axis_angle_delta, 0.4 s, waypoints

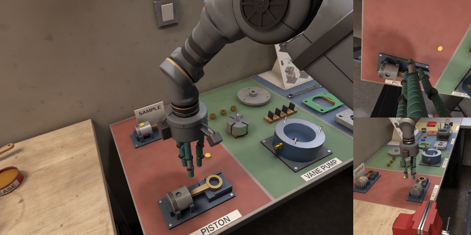R 492 -19 87, -1 0 -100, 87 -50 -1, 33. Camera 115 137 578, 75 -26 -61, -40 -91 -11

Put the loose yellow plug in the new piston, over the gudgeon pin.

position: 6.2 -8.0 -3.6; rotation: -0.48 -0.84 -0.23 0.4
